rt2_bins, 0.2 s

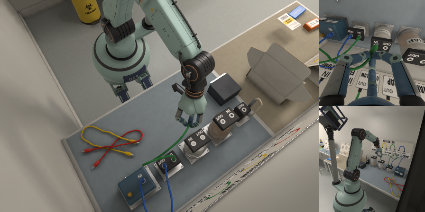R 511 -11 259, 27 -19 -94, 43 90 -6, 5, tips 0 -13 145, 9 5 144, -7 5 147. Base. Camera 670 -241 991, -35 22 -91, 56 83 -2

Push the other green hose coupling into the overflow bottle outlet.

0 146 144 141 106 114 148 255 128 128 128 128 128 128 128 128 128 128 128 128
